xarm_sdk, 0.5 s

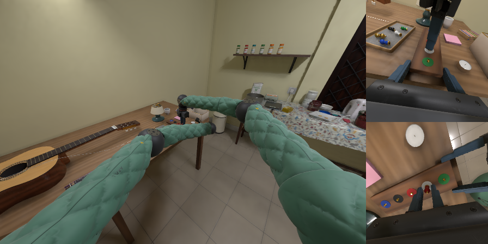R 1031 -256 46, 0 0 -100, -93 -36 0, 21. L 971 -296 17, 75 51 -42, 56 -83 0, 80. Camera 154 -29 583, 84 -22 -50, -25 -97 0
right.set_servo_cartesian([1030.5, -256.1, 46.3, -179.9, 0.1, -68.7])
right.set_gripper_position(163)
left.set_servo_cartesian([970.9, -296.0, 16.8, -179.6, -65.2, 33.6])
left.set_gripper_position(617)

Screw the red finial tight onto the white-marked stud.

right.set_servo_cartesian([1030.2, -256.1, 45.3, -179.9, 0.0, -6.3])
left.set_servo_cartesian([971.1, -295.9, 16.1, -179.4, -65.0, 33.4])
left.set_gripper_position(570)
